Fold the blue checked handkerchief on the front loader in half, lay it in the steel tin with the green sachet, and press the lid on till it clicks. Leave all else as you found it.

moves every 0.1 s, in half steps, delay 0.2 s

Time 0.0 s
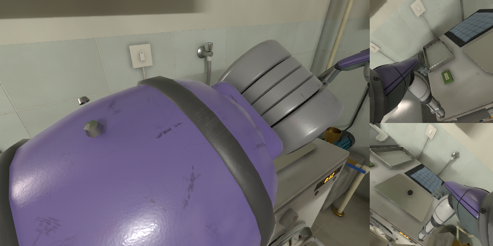C530 R599549356500600500442500581096t515488623i521606624m504606625r487607622e669547316 L507566309500600500558500418096t515512623i521394624m504394625r487393622e465539242

hold
B504498498
B515492493
B529483487
B540477482
B546473480
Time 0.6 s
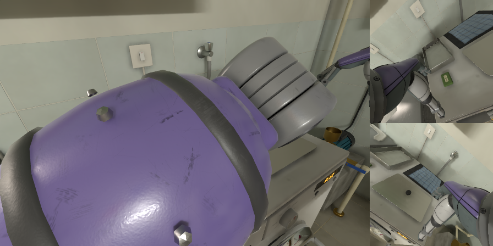C530 R601548362500600501443500582096t515488623i521606624m504606625r487607622e670547322 L508566316500600501556500417096t515512623i521394624m504394625r487393622e465539251

B546473479
B540476481
B530482486
B518490492
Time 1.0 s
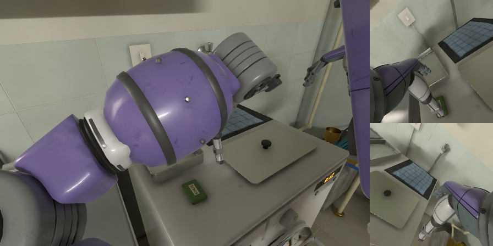C530 R608549384500600500448500586096t515488623i521606624m504606625r487607622e674547338 L512566344500600500551500414096t515512623i521394624m504394625r487393622e465539280

hold
hold
hold
hold
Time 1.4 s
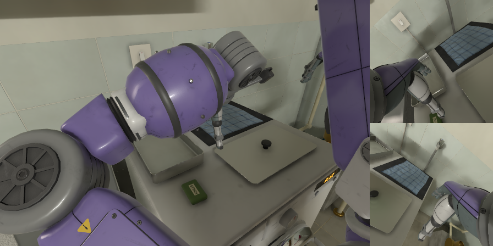C530 R609549388500600500450500586096t515488623i521606624m504606625r487607622e675547342 L513566350500600500550500413096t515512623i521394624m504394625r487393622e466539287

hold
hold
hold
hold
R503502502
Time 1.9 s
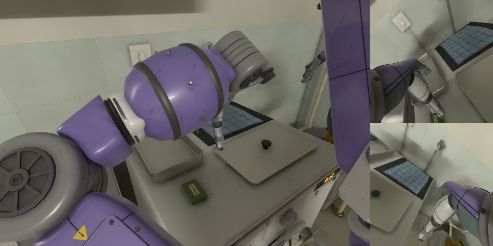C530 R609549388500600500450500586096t515488623i521606624m504606625r487607622e675547342 L513566349500600500550500413096t515512623i521394624m504394625r487393622e465539287

R507504504499502502500
R511506505498506503500
R516508508497506505500e508512495
R520510510498506508500e510516492
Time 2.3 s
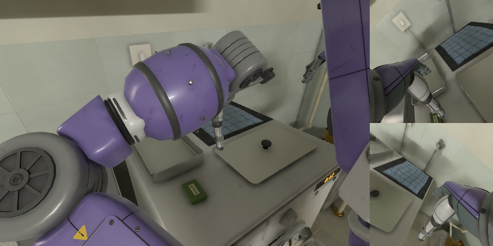C530 R611550389499600499451500587096t515488623i521606624m504606625r487607622e676549342 L513566350500600500550500413096t515512623i521394624m504394625r487393622e465539287

R520514513498508508500e510522495
R519518514495510509500e507524500
R518520516494510510500e509532501
R517524518494508510500e507536504
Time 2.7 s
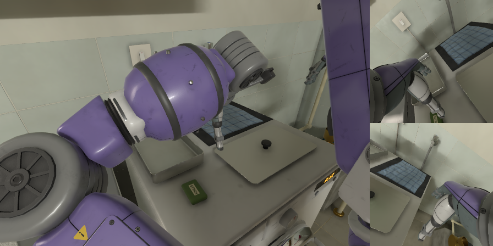C530 R615553391493600497457500590096t515488623i521606624m504606625r487607622e678553341 L513566350500600500550500413096t515512623i521394624m504394625r487393622e465539287

R515528518494506510500e506540506
R507530519494506510500e501538510
R499530521493506512500e497538517
R491530523491502511500e492536521
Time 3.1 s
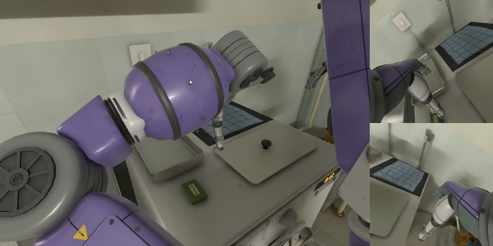C530 R617558395484598493461501592096t515488623i521606624m504606625r487607622e678561343 L513566350500600500550500413096t515512623i521394624m504394625r487393622e465539287

R482528522492500509500e487532525
R471528520494498506500e482530529 Le501498498
R462524519495496504500e477526538
R454518518496496502500e471518539 Le501498498
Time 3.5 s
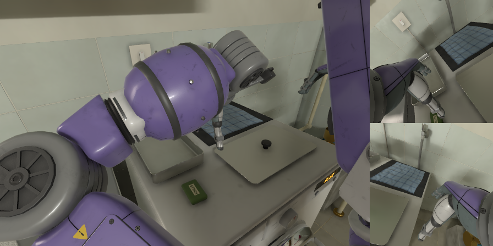C530 R613564399477597487462503592096t515488623i521606624m504606625r487607622e676568348 L513566350500600500550500413096t515512623i521394624m504394625r487393622e466539287

R450514516497494501500e474508535
R445508513500492500500e468502537
R443502512502492497500e465494537
R443498509504494493500e464484536
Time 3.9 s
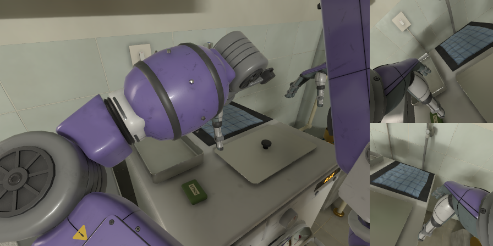C530 R603567403477596484457505590096t515488623i521606624m504606625r487607622e669571356 L513566350500600500550500413096t515512623i521394624m504394625r487393622e466539287

R446492507505494491500e468478530
R449490504505494491500e467472527
R454488502506496490500e470470522 Le497504501
R458486503509498489500e472468518 Le497506501
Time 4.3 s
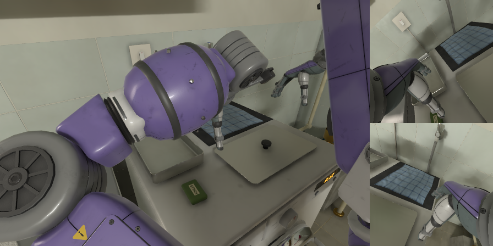C530 R591566404484598486453505588096t515488623i521606624m504606625r487607622e661566363 L513566350500600500550500413096t515512623i521394624m504394625r487393622e466538286

R464482501509498489500e473466514
R469482500509498489500e475466510
R474484500509500489500e480464506
R480486502509500489500e483470504
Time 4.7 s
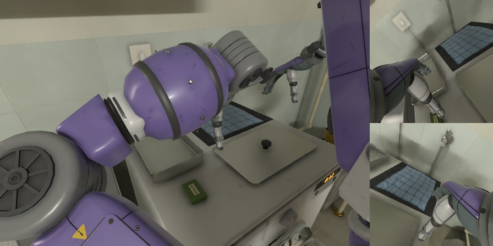C530 R584563405492599492452504588096t515488623i521606624m504606625r487607622e655559367 L513566350500600500550500413096t515512623i521394624m504394625r487393622e466539287

R486486501510500492500e487474502
R491490499506502494500e493484500
R493492500505502496500e493486500
R494494501e497486498
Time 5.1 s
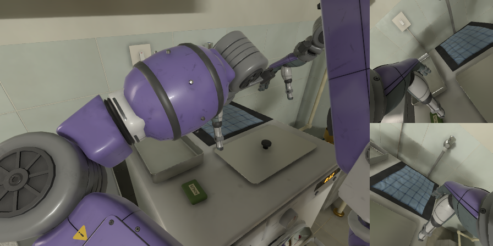C530 R581560405499600498453501588096t515488623i521606624m504606625r487607622e652554367 L513566350500600500550500413096t515512623i521394624m504394625r487393622e466539287

Re498494499
hold
hold
hold
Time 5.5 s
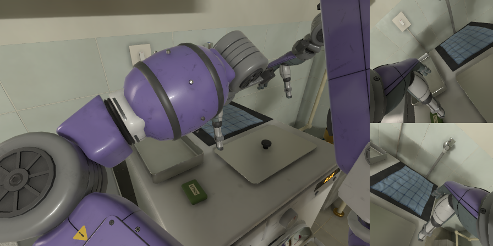C530 R580559405500600499454501589096t515488623i521606624m504606625r487607622e652552367 L513566350500600500550500413096t515512623i521394624m504394625r487393622e466539287

R498508503t500505501i500495501m500494500r500495500 L507504519t500495501i500505501m500506500r500506500
R495516509501500498500t500511501i500489501m500489500r500489500 L515510540500502500500t500489501i500511501m500511500r500511500
R493526515t500511501i500488501m500488500r500488500 L524518560t500489501i500512501m500512500r500512500
R491530518t500512500i500488500m500488500r500488500 L528520573500502500500t500488500i500512500m500512500r500512500
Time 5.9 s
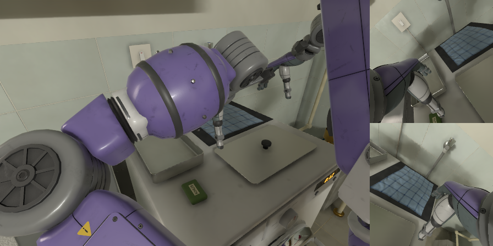C530 R580561406500600499454501589092t515493624i521600625m504601625r488601622e652553367 L515567353500600500550500413092t515507624i521400625m504399625r488399622e467539290

R490534520t500512500i500489500m500488500r500488500 L532520581500502500500t500488500i500511500m500512500r500512500
R489536522t500512500i500489500m500488500r500488500 L533522584500502500500t500488500i500511500m500512500r500512500
R489534522t500513500i500489500m500488500r500488500 L533522584t500487500i500511500m500512500r500512500
R490534520t500504500i500499500m500499500r500495500 L532522585500502500500t500496500i500501500m500501500r500505500e549506551
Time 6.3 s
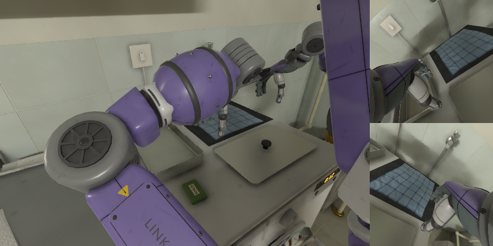C530 R577568410501600499454501589062t515508624i521585626m504585625r488586622e651555368 L521571370500600499548499413062t515492624i521415626m504415625r488414622e476541303

R490538520t501517498i500491499m500496499r500495500 L531528583t501483498i500509499m500504499r500505500
R489546522t500501500i500496500m500496500r500497500 L527536578503502499500t500499500i500504500m500504500r500503500
R488560523t500502500i500495500m500495500r500496500 L517550564t500498500i500505500m500505500r500504500
R487570520t500501500i500498500m500499500 L505564550t500499500i500502500m500501500r500502500
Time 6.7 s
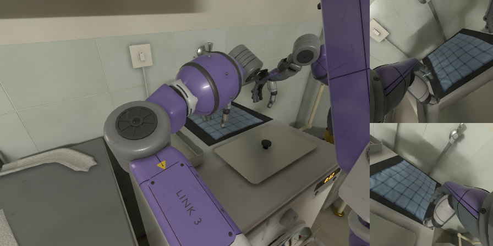C530 R575576415501600499453501589041t516521624i521576625m504579625r488578622e651558369 L528577388500600499547499412041t516479624i521424625m504421625r488422622e486544314

R490566517502498501500t501519496i500490498m500497499 L497562531t501481496i500510498m500503499
R493550512t500499500i500501500m500499500e506510499 L495550516t500501500i501500500m500501500
R497526505i500503501e504500498 L497528505t499505501i500497501
R499508502t499489502m500500501 L499510502t499511502m500500501
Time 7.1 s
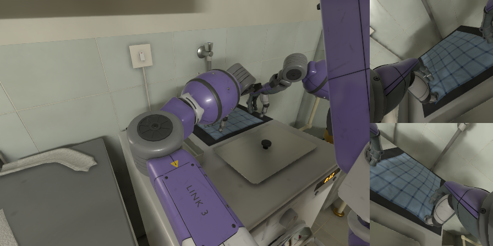C530 R573590419501600500453501588029t516529622i521570624m504575625r488576622e651563370 L528589395500600499547499412028t516471622i521430624m504425625r488424622e488551318

hold
hold
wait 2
R500502500 L501502498
R501512498 L501514494
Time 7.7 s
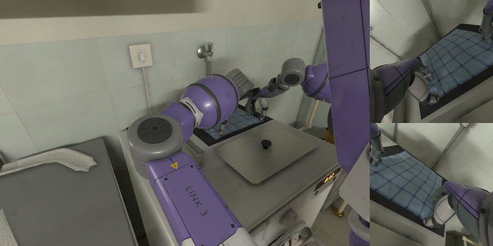C530 R573591419500600500453500588042t515518624i521576626m504576626r488576622e652563370 L528590395500600500547499412042t515482624i521425626m504424626r488424622e488551318

R502522497498500499500 L502524492
R502522497 L501522494
R501518498 L500518496497502501500
Ri500499499
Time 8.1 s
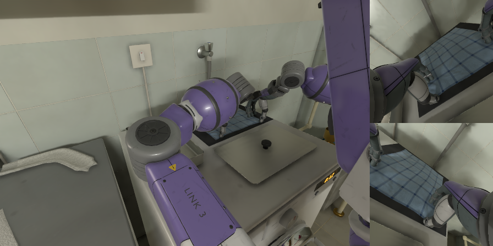C530 R573593419500600500453500588043t515518624i521576626m504576625r488576622e652564369 L528592394500600501547501412043t515482624i521424626m504424625r488424622e487552318

R501516498m500499500 L500516500496500500500i500502499m500502500
hold
R500514500 Li500503499
Lm500503500
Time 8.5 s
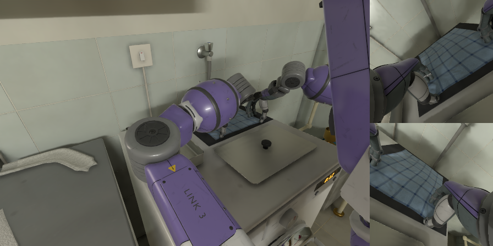C530 R573593418500600500453500588043t515519624i521575625m504577625r488576622e652564369 L528593394500600501547501412043t515481624i521424625m504423625r488424622e487552318

hold
Rt500502500i500498500m500497500r500497500 Lt500498500i500502500m500501500r500503500
Rt500508500i500493500m500492500r500491500 L501514498t500492500i500507501m499500500r500509500
Rt500512500i500489500m500489500r500488500 L503512499t500489500i500510501r500512500
R499512497i500489500m500501500r500488500 L502512501t500488500i500511500r500512500
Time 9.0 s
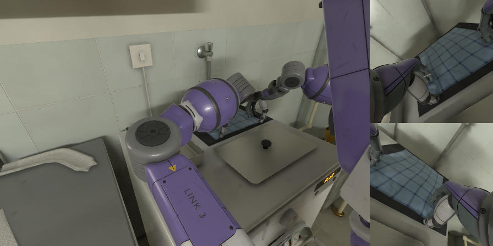C530 R573593418500600500453500588042t515518624i521575625m504576625r488574622e652564369 L528593394500600500547500412041t515481624i521426625m504423625r488426622e487552318

Rt500513500i500491501m500502500r500494500 Lt500498500i500503499m500501500r500501500
Rt501510498i500498499m500497499r500500499 Lt500492498i500510498m501506500r500499500
R500512504t502519495i500494498m500490499r500501500 L503512499t501483494i500516496m501509499r500498500
Rt504529490i500488495m501486498r500499500 Lt502477492i500520495m500510498
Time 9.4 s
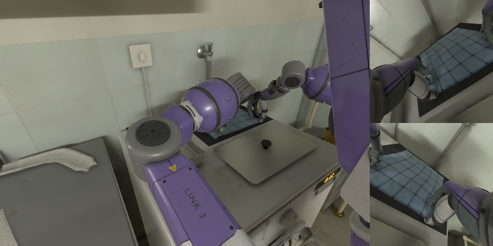C530 R573592418501600500453501588031t514523626i521563626m504575625r488562622e652564369 L528592394500600501547501412030t515471624i521428626m504424625r488436622e487552318

R499510502 Lm500507498r500501500
Ri499493498r500498500 L502510497i499513497m500505499r500503500
R502508497t501507498i499494499m500494499r500498500 L502510497i499511497
R500500500500500500500t499485506i500506503m499503502r500499500 L500500500500500500500t501494498m500503500r500503500
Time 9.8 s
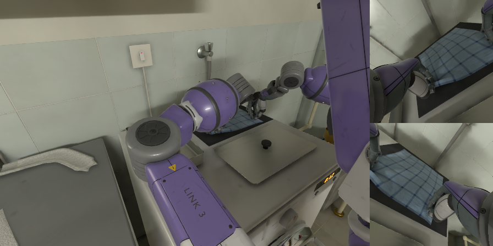C530 R573593419501600500453500588000t516546619i521556623m504565624r488562622e652564370 L528593395500600500547500412001t517453618i521439624m504434623r488435622e487553318

Rt500494503i500501501m500500501r500498500 Lt501493498i499512496m500503500r500503500
Rt501507498i500494498m500497500r500497500 Li500512496m500503499r500503500
Rt502520492i500490496m500494498 Lt501492497i500513496m500503499r500503500
Rt502517493m500494498 Lt501491497
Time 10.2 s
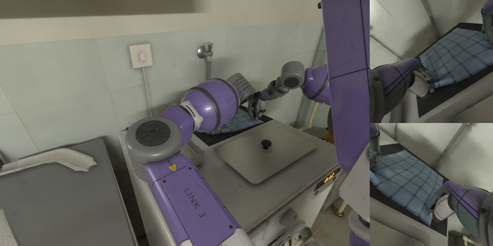C530 R573593418501600500453500588006t516539622i521557624m504563624r488560622e652564370 L528593394500600501547501412000t516452619i521440624m504438623r488439622e487553318

Rt501511495r500498500 Lm500502500r500502500
Rt499486505i500505502m500502503r500503500 Lt500492497
R499500502t500481504i500511502m500508503r500508500 Lt500496499i499511497m500501501r500502500
R499496502t500477504i500519502m500513502r500513500 Lt499499500i499510498m500500501
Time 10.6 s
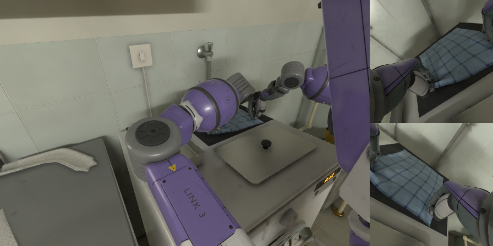C530 R573593418501600500453500588000t515547620i521555624m504557622r488557622e652564370 L528593394500600501547501412000t517452620i522441625m504440623r488442622e487552318

R500494500t500478501i499525500m500518500r500516500 Lt499500501i499508498m500499501
R500490500i499517499m500513500 Lt499500501r500502500
R501486498t500493500i500504500m500506500 Lt500500501
R502484497i500496500
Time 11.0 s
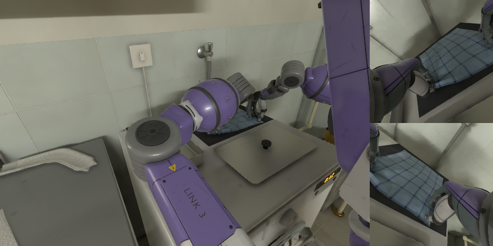C530 R573592418501600500453500588038t515522625i521577625m504573625r488572622e652563370 L528592395500600501547501412000t516454621i521442626m504440624r488443622e487552318

R503488495m500499500 Lm500501500r500501500
R502494497i500497500 Lt501500500
Li500505499
Lr500501500
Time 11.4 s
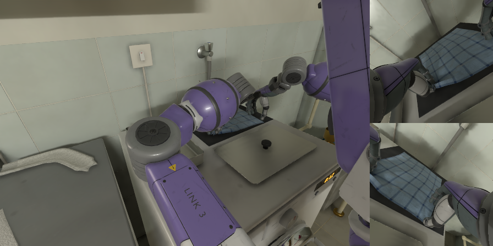C530 R573589418501600500453500588043t515518625i521576625m504576625r488576622e652563369 L528592394500600501547501412000t515455622i521443625m504440624r488445622e487552318

hold
Lt500499500
hold
R496502500
R488508497500504500500
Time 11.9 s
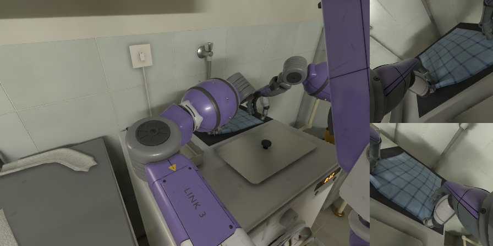C530 R573589418501600500453500588043t515518625i521575625m504576625r488576622e652563369 L528592395500600501547501412000t515457623i521444625m504440624r488446622e487552318

R486514496
R489518495499504502500
R494516499
R497510501
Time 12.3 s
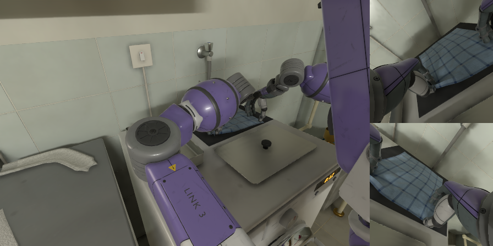C530 R571592417500600500455500589043t515518625i521575625m504576625r488576622e651563370 L528592395500600501547501412000t515457623i521444625m504440624r488446622e487552318

hold
hold
R500502500
R500506500
R500508500m500500501
R500510500t500501500
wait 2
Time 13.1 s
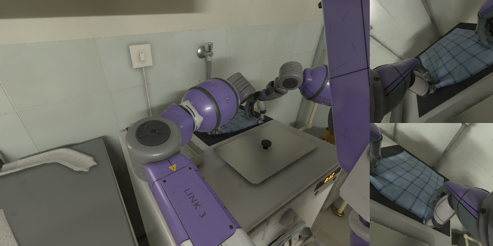C530 R571593417500600500455500589043t515518625i521575625m504575625r488576622e651564370 L528592394500600501547501412000t515457623i521444625m504440624r488446622e487552318

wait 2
Rt500506500i500495500m500495500r500495500
R498512499t500511500i500490500m500490500r500489500
Rt500513500i500488500m500488500r500488500
Rt500514499i500490500m500501500r500489500
R500512500t501509499i500495500r500495500
Rt501509499i500497500r500497500
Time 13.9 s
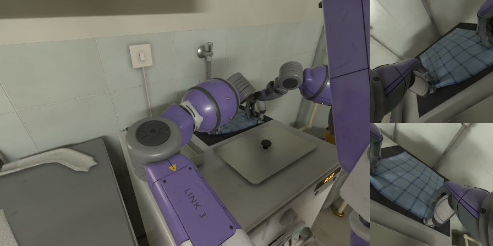C530 R570592417500600500455500589030t514522625i521565625m504569626r488565622e651564370 L528592394500600501547501412000t515457623i521444625m504440624r488446622e487553318

R501510503
Rt501507499
Ri500497499m500499500
Rt502515495i500492497m500495499
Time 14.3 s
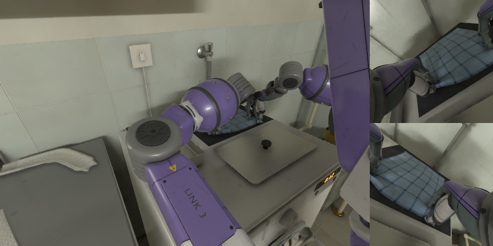C530 R570593416500600499455500589025t514527625i521561626m504574625r488561622e651564370 L528592394500600501547501412000t515458623i521444625m504440624r488446622e487553318

Rt503524492i500487496m500493499
Rt503525490i499488495m500492498
Rt502515494 Li499504499
Rt502514494i499490496m500495499r500499500
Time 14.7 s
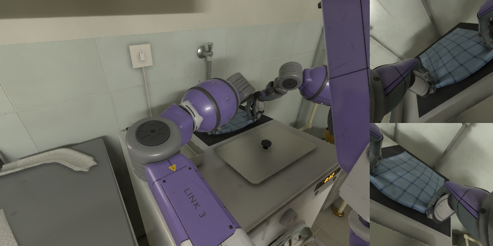C530 R570593417500600500455500589006t515541621i521555624m504569624r488561622e651564370 L528593394500600501547501412000t515458623i521445625m504440624r488446622e487552318

hold
Rt502511496i500490497 Lt501497499r500501500
R500504500t502508498i500491498m500500501r500498500 L499502502
R500502500t501505499i500493498m500501501 L499500502
R500502500t501504499i500493498r500498500
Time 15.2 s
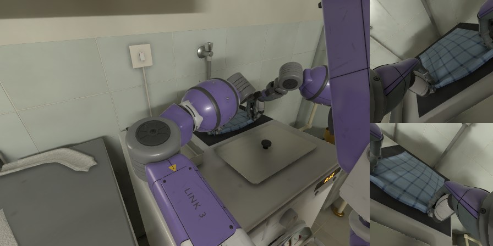C530 R570593417500600500455500589003t515542621i521556624m504564623r488560622e651564370 L528592394500600501547501412000t515458623i521445625m504440624r488447622e487552318

Rt501503499i500494498r500498500 L500500500
Rt501502500i500495499
R499500502 L500498500
R498488503503498499500t500502500m500501501 L499486502502500501500
R498472503504496500500r500499500 L497474505503500502500
